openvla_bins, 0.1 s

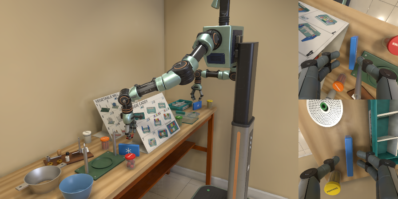R 433 -4 2146, 0 96 29, -71 -20 68, 38, tips 0 -28 146, 12 27 146, -12 27 147. L -102 191 1319, 9 87 49, -22 50 -84, 37, tips 0 28 146, 12 -26 146, -12 -26 146. Base. Camera 1520, -3 -97 -26

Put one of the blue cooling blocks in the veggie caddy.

128 128 128 129 128 128 76 128 128 128 128 128 128 128 128 128 128 128 128 128 128 128 75 128 128 128 128 128 128 128 128 128 128 128 128
